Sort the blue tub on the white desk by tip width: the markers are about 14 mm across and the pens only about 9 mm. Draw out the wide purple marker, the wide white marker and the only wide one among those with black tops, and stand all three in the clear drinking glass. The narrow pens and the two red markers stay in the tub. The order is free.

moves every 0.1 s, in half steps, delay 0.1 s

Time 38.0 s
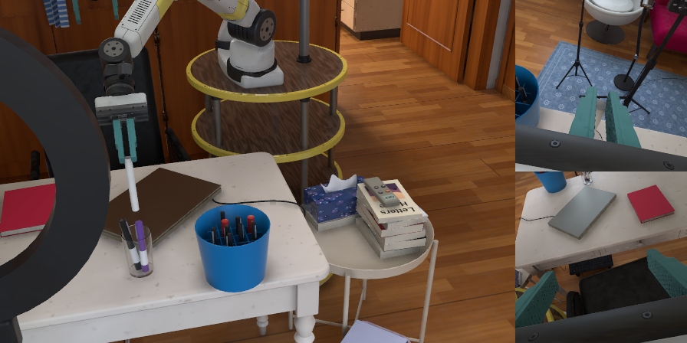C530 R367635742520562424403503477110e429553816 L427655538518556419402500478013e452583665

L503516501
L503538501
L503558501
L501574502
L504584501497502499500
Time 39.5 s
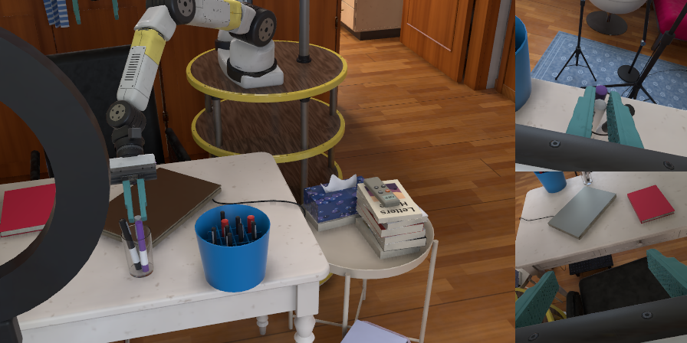C530 R367635742520562424403503477110e429553816 L428693537518555418402500479023e441604660

L501496504
hold
hold
hold
hold
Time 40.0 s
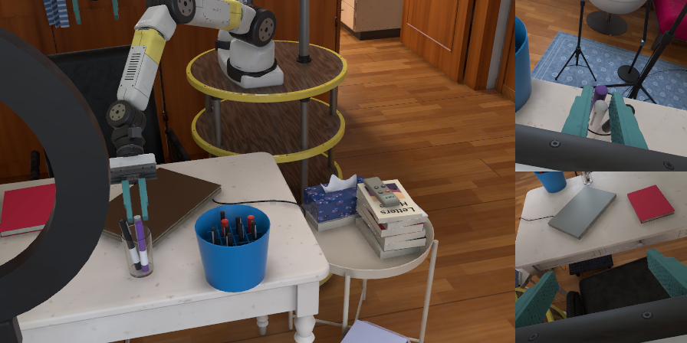C530 R367635742520562424403503477110e429553816 L428693537518555419402500479022e441604660

L500482513
L498464524500498500505
L493450534
L491444541500500500533
L491438552
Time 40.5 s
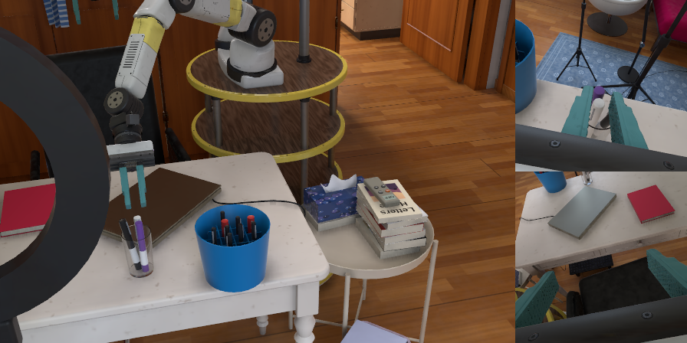C530 R367635742520562424403503477110e429553816 L427685542518555419402500478022e441597663

L488434563500500500540
L487434566500500500538
L490440561500498500528
L492454549
L495468534
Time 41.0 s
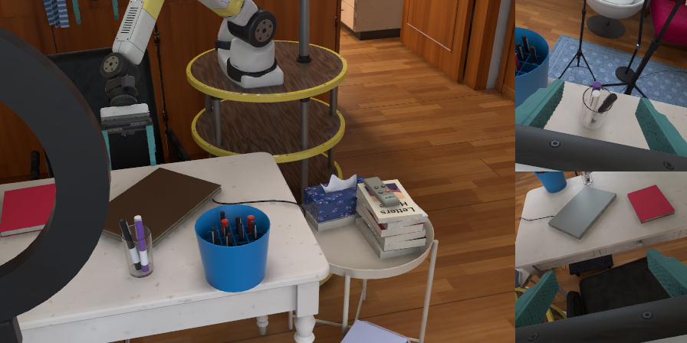C530 R367635742520562424403503477110e429553816 L423669558518555418402500478090e443579676

L498482518
hold
hold
hold
hold
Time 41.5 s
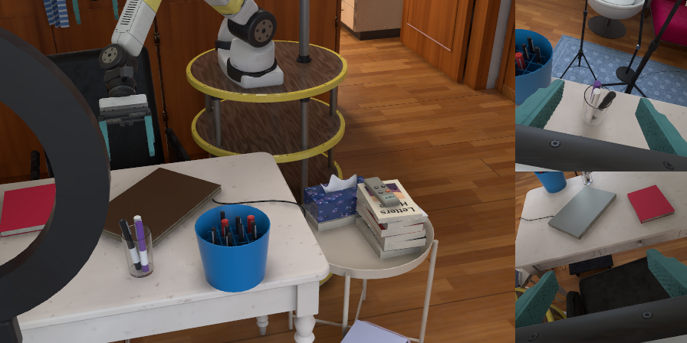C530 R367635742520562424403503477110e429553816 L422666561519555419403500478090e444575679

hold
hold
hold
hold
hold
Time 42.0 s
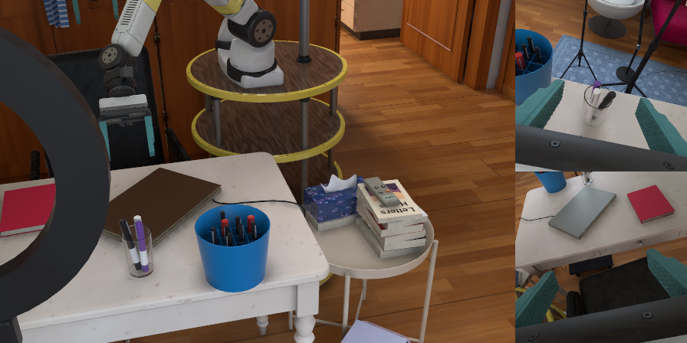C530 R367635742520562424403503477110e429553816 L422666561519555419403500478090e444575679

done
